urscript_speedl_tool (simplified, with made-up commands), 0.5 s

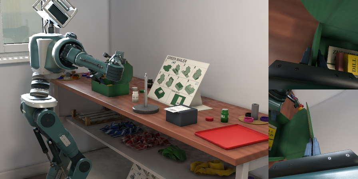R -84 346 2400, 12 13 98, 16 -98 11, 2. L -219 553 2556, 42 87 27, 54 -1 -84, 22. Base. Camera 577, 0 22 98, 100 -1 0

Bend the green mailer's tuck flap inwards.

right: speedl(in_tool([-0.002, 0.025, 0.000, 0.47, -0.01, 0.56]), a=5)
right: rq_move(255)
left: speedl(in_tool([0.047, -0.006, -0.149, 0.03, -0.39, 0.00]), a=5)
left: rq_move(185)
set_base([0.000, 0.000, 0.000])
